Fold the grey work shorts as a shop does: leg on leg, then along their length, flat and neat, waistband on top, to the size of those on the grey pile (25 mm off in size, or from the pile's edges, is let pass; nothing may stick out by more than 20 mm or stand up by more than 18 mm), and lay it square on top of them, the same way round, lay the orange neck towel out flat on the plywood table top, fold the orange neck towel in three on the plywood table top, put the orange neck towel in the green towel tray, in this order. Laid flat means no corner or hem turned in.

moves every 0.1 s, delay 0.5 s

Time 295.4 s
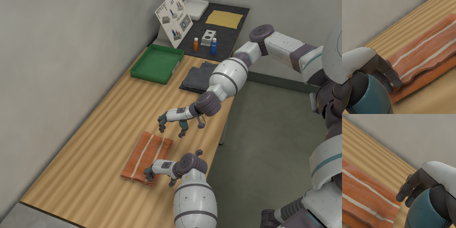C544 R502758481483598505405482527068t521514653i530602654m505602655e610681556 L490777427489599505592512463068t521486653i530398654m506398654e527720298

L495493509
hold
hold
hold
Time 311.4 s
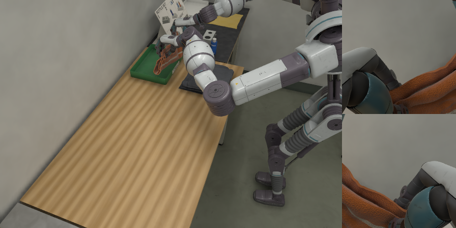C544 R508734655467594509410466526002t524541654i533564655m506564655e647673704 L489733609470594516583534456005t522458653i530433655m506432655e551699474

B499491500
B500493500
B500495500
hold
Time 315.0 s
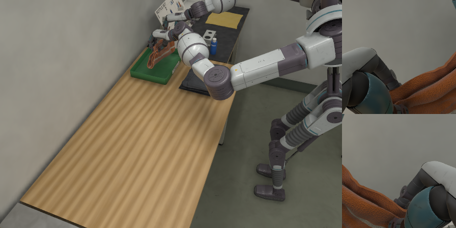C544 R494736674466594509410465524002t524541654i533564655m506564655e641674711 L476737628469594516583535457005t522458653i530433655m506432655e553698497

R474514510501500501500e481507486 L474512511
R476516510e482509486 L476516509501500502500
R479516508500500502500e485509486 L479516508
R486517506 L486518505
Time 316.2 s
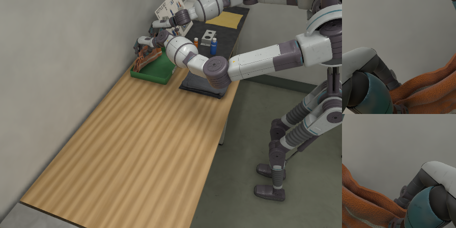C544 R472753683465593509410463524002t524541654i533564655m506564655e623682698 L454753637467593517583537458005t522458653i530433655m506432655e554700518

R519514493499500497500 L519514492499500498500
R518512494499500497500 L518512493499500497500
R517513494499500497500 L517514493499500497500
R515512494499500498500 L515512495499500498500
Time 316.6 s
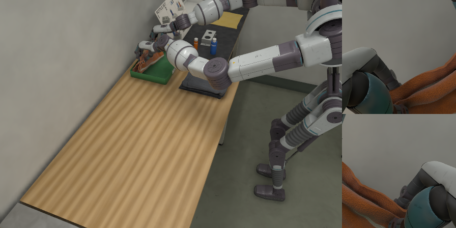C544 R474761682467594509409466524002t524541654i533564655m506564655e623686697 L456761636469594515584534457005t522458653i530433655m506432655e555702519

R513509494499500498500 L513510495498500498500e500503491
R513509496 L513509495e500501492
R512508496500500498500 L512508495499500498500e501502493
R511507496500500498500 L511507496499500498500
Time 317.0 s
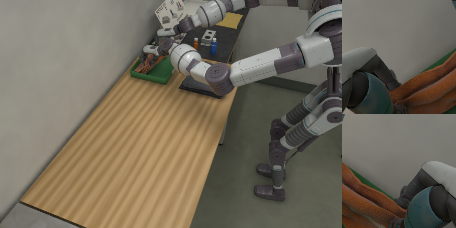C544 R481767679470595508408469524002t524541654i533564655m506564655e627687699 L464767633472595514585531457005t522458653i530433655m506432655e557706514

R510507495499500497500 L511507496499500498500
R510507496 L510506496499500498500
R508504497 L509504496i499516493
R509505497500500499500 L508505496499500498500
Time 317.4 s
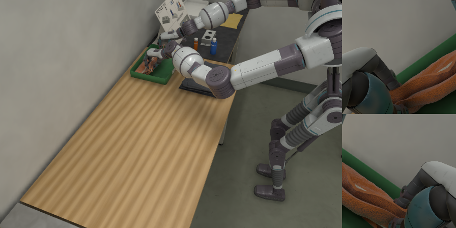C544 R488771677472596507407471525002t524541654i533564655m506563655e631689701 L470771631474596513585529456005t522458653i530433655m506432655e558709510

R508504497 L509505497t502474491
R507503497500500498500 L507503498
R506504498 L506503498500500499500
R504502498
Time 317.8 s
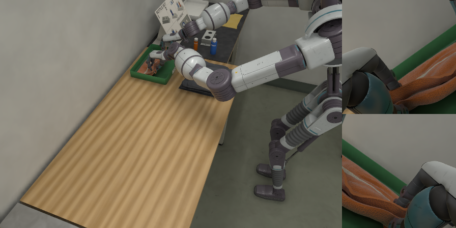C544 R491773675475597507407474525002t524541654i533564655m506563655e632689701 L473773629476597511586526456005t522458653i530433655m506432655e558710508

L501500500
hold
hold
hold
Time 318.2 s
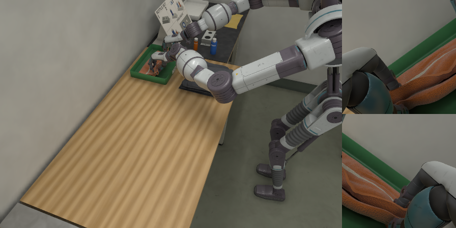C544 R495775674477597507406476525002t524541654i533564655m506563655e634690702 L477775628478597511586524456005t522458653i529433655m506432655e559712506

R501500500499500499500t500526491i496483493e498494501 L501499499499500499500t502475491
R501499499499500498500t499515495i497494497m499501498e497492502 L501498499499500498500t501486495i500505497m500499498
R501498500499500497500t498494499i499515501m499514500e497493501 L501498499499500498500t500507499i500485500m500485500
R502499499499500497500t498479500i499525500m500529501 L502500499499500497500t499521500i500471501m500479500
R501497499499500497500t499475500i498527499m501524500 L502498500499500497500t499525500i500473500m500474500
R502498499499500497500i498521498m500517499 L502498500498500497500i500483499m500483500
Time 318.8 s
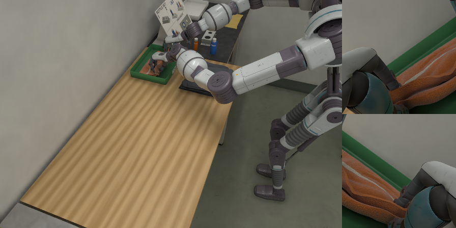C544 R495775674477597507406476525002t524541654i533564655m506563655e634690703 L478775628479597511587524456005t522458653i529433655m506432655e559711505

R502499499499500497500t500494500i499510499m500509499 L502499499498500497500t500506500i500495499m500492500
R502498500499500497500 L502498499i500499500
R501498499 L502498500499500498500
R502499499500500497500 L502499500499500497500
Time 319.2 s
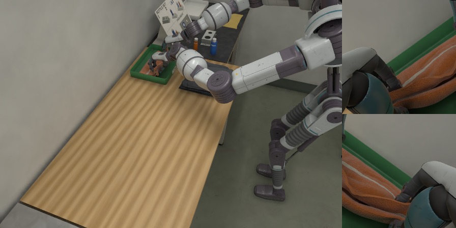C544 R496775674480598505406479526023t522535653i531577656m506578655e634688703 L478775627481598509587521456026t522465653i530418655m506419654e559711505

R502499499500500497500 L501498500498500497500
R501498500499500497500 L501498499498500498500
hold
L501500500500500499500
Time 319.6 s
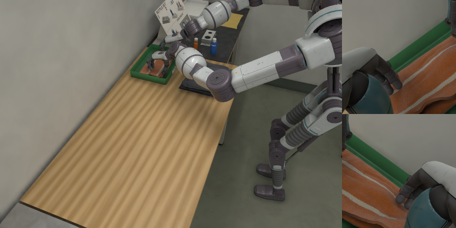C544 R497774673484599504405484526059t521518653i530597654m506597655e633686703 L479774627485599507588517455059t521482653i530402654m506403654e558709506

hold
R500499500
hold
hold
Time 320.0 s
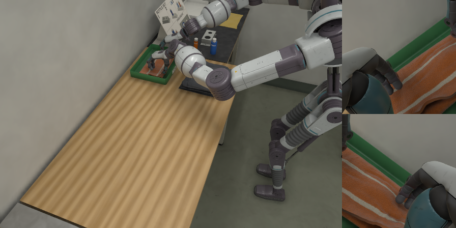C544 R498774673488599503404488526059t521518653i530597655m506598655e632684703 L480773627489599505589513455059t521482653i530402654m506402654e557708507

R501494499 L501495499
R502488499 L502489499e496493495
R503483499 L503483498
R505482499 L505481498
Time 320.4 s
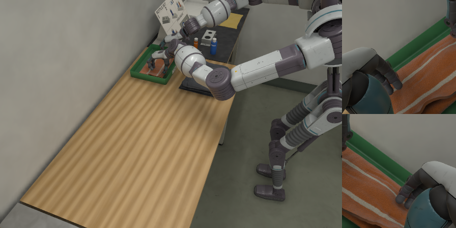C544 R498773673488599503404488526059t521518653i530597655m506598655e632684703 L480773627489599505589512455059t521482653i530402654m506402654e557708507

R507480498e505487507 L506480497
R508479498 L507478497
R509479497 L508479496
R510482496 L509482495
R509484497 L508485494
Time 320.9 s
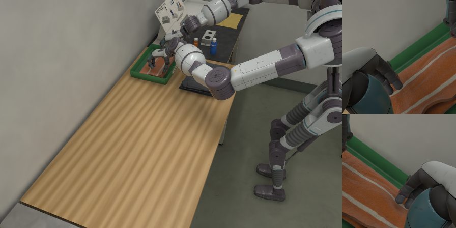C544 R499768672488599503404488526059t521518653i530597655m506598655e633682705 L481769626489599505589512455059t521482653i530402654m506402654e556705505

R508488497 L507488495
R505494498 L505494498
hold
L500500500
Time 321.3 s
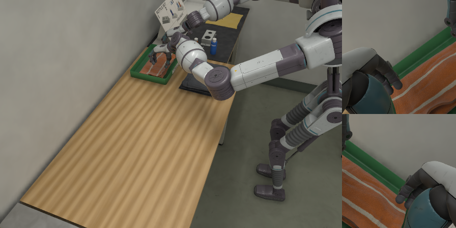C544 R502760671488599503404488526059t521518653i530597655m506598655e637677708 L484760625489599506589512455059t521482653i530402654m506402654e555703501

R499500501
R500499500t500499500i500501500m500501500 L500499499t500502500i500499500m500498500
R503495499t500496500i500504500m500504500 L503495497t500505500i500495500m500495500
R507491497t500492500i500508500m500508500 L506491494t500508500i500492500m500492500e498493492
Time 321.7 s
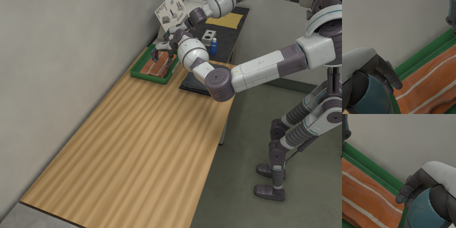C544 R505756670488599503404488526059t521518653i530597655m506598655e639676709 L487756623489599506589512455059t521482653i530402654m506402654e554702499

R510486496t500490500i500510500m500510500 L509486491500501500500t500510500i500490500m500490500e497491488
R512484495500499499500t500489500i500511500m500511500 L511483489t500511500i500489500m500489500
R515482494t500489500i500511500m500511500 L513481487499501499500t500511500i500489500m500489500
R517479494t500489500i500511500m500511500e511487508 L514478485t500511500i500489500m500489500
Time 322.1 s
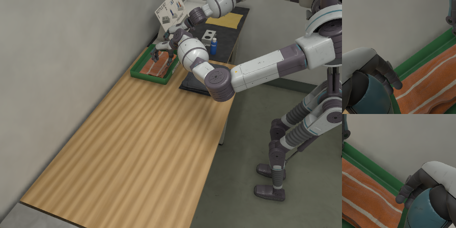C544 R505756670488599503404488526060t521518653i530598655m506598655e639676710 L487756623489599505589512455060t521483653i530402654m506401654e554702498

R520477492499500499500t500489500i500510500m500511500 L517476484499501498500t500511500i500490500m500489500
R523477492t500489499i500509500m500510500 L520477480t501511499i500491500m500489500
R525477491500499498500t500490498i500509499m500510500 L522477478499501499500t501510498i500491499m500490500
R526477490i500506499m500507500 L523478476499501499500e501489473
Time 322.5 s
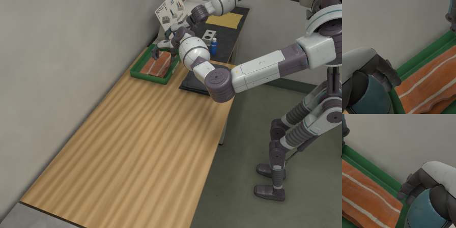C544 R508751669488599503404488525081t521508654i530609655m506609655e641674711 L490751620489599506588512455082t521493653i530391655m506391654e554700494

R528480488500499498500t500496499 L524481475499502498500
R530485488e518490508 L525485473t500501500
R532488488499499498500e519491508 L527488471499502497500
R534489488499499497500e520492508 L528490469
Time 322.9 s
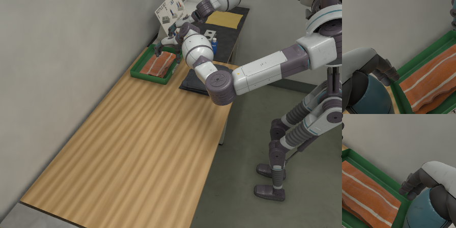C544 R518741666489599502404489525113t521491653i530625655m506625655e649668716 L498740612490599505588511454114t521509653i530374655m506374655e554696483

R535491487499499497500e520494507 L528491469499501497500
R536491487499499497500e520494506 L529491468498501498500
R537492488e521494506 L528492468498502498500
R537494488499499497500 L529494468498502497500
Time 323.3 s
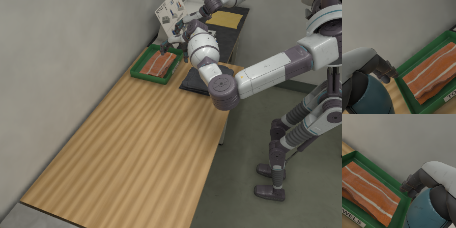C544 R528734661491600503403490524119t521486652i530630654m506630655e654665718 L507734603492600504587509452119t522514652i530370654m506370655e555693474

R536495488500498497500 L528495468
R535494488 L527495468499501498500
R534496489499499498500 L526497469499502498500e515490469
R533497490499499497500 L525497471499502497500e514488471
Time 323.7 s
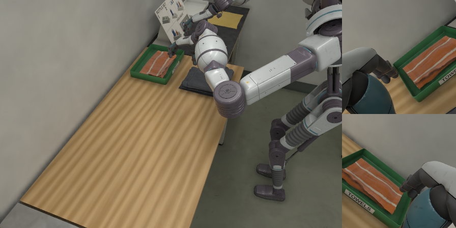C544 R542730656493600501403493523119t521486652i530629654m506630655e663662721 L518729590494600503586507450119t522514652i530370654m506370655e558691461

R530498490 L523497473
R528499491500499498500 L520499476499501498500
R525499492e513495502 L518500478
R522499494499499498500 L516499481499501498500
